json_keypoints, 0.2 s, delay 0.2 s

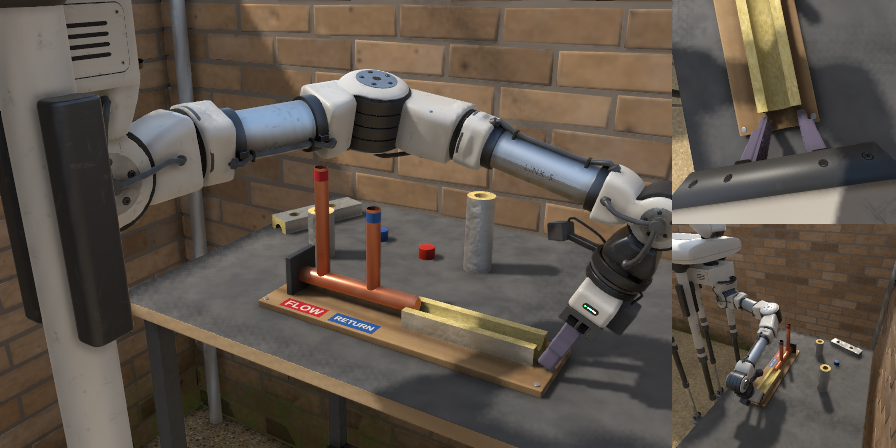R 624 -368 29, -1 44 -90, 100 0 -1, 37. Base. Camera -143 -563 483, 77 53 -35, 56 -82 -2
{"arm": {"points": [625.9, -420.4, 136.8, 595.8, -368.3, 29.2, 653.0, -368.1, 28.4]}, "base": [0.0, 0.0, 0.000]}

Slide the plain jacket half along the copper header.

{"arm": {"points": [625.7, -413.8, 136.9, 597.4, -361.8, 29.1, 650.9, -361.6, 28.5]}}
